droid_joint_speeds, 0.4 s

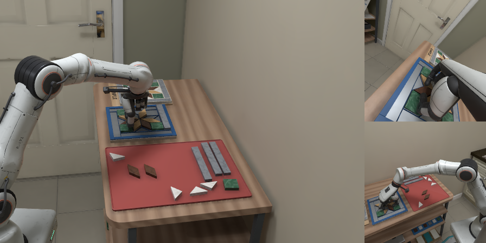R joints -53 29 84 23 55 -85, 374 606 24, 0 0 -100, -20 98 0, 15, tips 25 40 155, 25 89 156, 9 64 89, -15 61 79, -31 59 72. Torso joints 378. Base. Camera 520 -858 891, 4 86 -50, 100 -1 6

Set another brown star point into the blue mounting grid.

[0.00, 0.00, 0.00, 0.00, 0.00, 0.00, 0.83, 0.000, -0.009, -0.001, -0.003, 0.009, -0.001, 0.000, 0.000, 0.000, 0.000, 0.000, 0.000, 0.000, 0.000, 0.000, 0.000, 0.000, 0.000, 0.000]
